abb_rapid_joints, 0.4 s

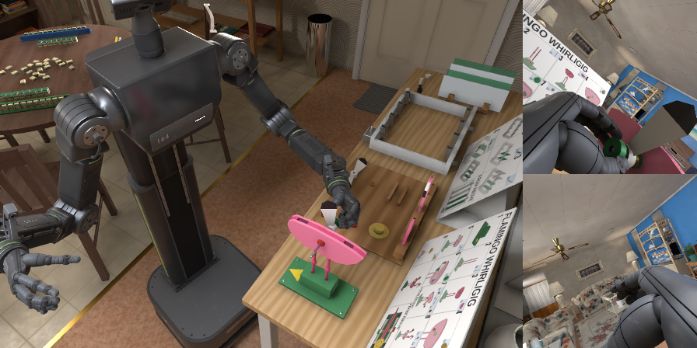R joints -15 15 66 131 -86 67 -155, 345 -409 385, 67 70 -24, 73 -58 35, 81, tips 13 -10 103, 18 89 104, 3 90 105, -11 90 102, -24 88 86. L joints 4 28 -12 97 116 -27 -2, 534 137 224, 20 -98 -1, -97 -20 -11, 17, tips 12 -23 104, 20 -52 105, 5 -54 105, -8 -33 50, -18 -33 45. Torso joints 825. Base. Camera 868 -386 981, -54 47 -70, 68 73 -4
T_ROB_R: MoveAbsJ [-14.7,14.6,66.3,131.3,-85.7,66.6,-155.3], vmax, fine, tool0;
T_ROB_R: g_MoveTo 80.6;
T_ROB_R: Set_thumb [12.5,-10.3,103.3];
T_ROB_R: Set_index [17.8,89.0,104.3];
T_ROB_R: Set_middle [3.3,89.6,105.3];
T_ROB_R: Set_ring [-10.6,89.9,102.2];
T_ROB_R: Set_little [-23.6,87.8,85.8];
T_ROB_L: MoveAbsJ [4.1,27.9,-12.3,97.2,116.5,-27.4,-2.2], vmax, fine, tool0;
T_ROB_L: g_MoveTo 17.0;
T_ROB_L: Set_thumb [11.9,-23.5,104.4];
T_ROB_L: Set_index [20.3,-52.0,105.0];
T_ROB_L: Set_middle [4.9,-54.1,104.7];
T_ROB_L: Set_ring [-8.1,-33.1,49.7];
T_ROB_L: Set_little [-17.9,-33.4,44.6];
Set_torso [825.4];
Set_base [0.0,0.0,0.0];

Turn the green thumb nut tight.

T_ROB_R: MoveAbsJ [-14.7,14.5,66.2,131.3,-85.7,66.5,-155.4], vmax, fine, tool0;
T_ROB_L: MoveAbsJ [11.6,8.3,5.5,73.2,131.3,-67.0,-66.6], vmax, fine, tool0;
T_ROB_L: g_MoveTo 1.9;
T_ROB_L: Set_thumb [14.2,-38.5,99.4];
T_ROB_L: Set_index [19.1,-45.1,102.9];
T_ROB_L: Set_middle [4.8,-48.3,102.6];
T_ROB_L: Set_ring [-8.1,-34.1,48.1];
T_ROB_L: Set_little [-17.8,-34.2,43.7];
